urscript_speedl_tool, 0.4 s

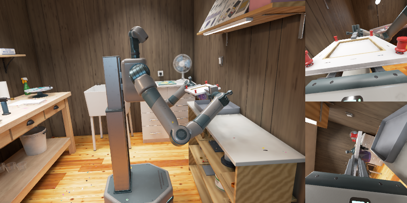R 375 288 1339, -6 0 100, 15 99 1, 12. L 365 337 1421, 22 18 -96, -97 15 -20, 74. Base. Camera 1303, -1 25 97, 100 5 0

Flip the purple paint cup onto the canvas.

speedl(in_tool([-0.005, -0.002, -0.001, 0.06, 0.02, -0.69]), a=5) # right
rq_move(239) # right
speedl(in_tool([0.007, -0.029, 0.000, 0.13, 0.05, 0.71]), a=5) # left
rq_move(112) # left
set_base([0.000, 0.000, 0.000])
